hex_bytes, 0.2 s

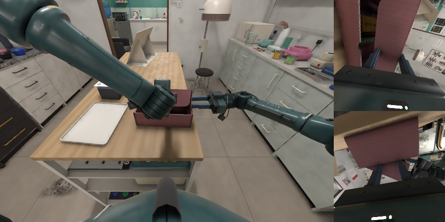R 122 323 430, -100 8 6, -6 0 -100, 43. L -10 260 390, 4 49 87, 3 -87 49, 54. Base. Head 0 41. Camera 1253, 0 66 75, 100 0 0

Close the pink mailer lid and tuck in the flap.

8008008008008008009CE7FE7998247808087F78CD800800800800800
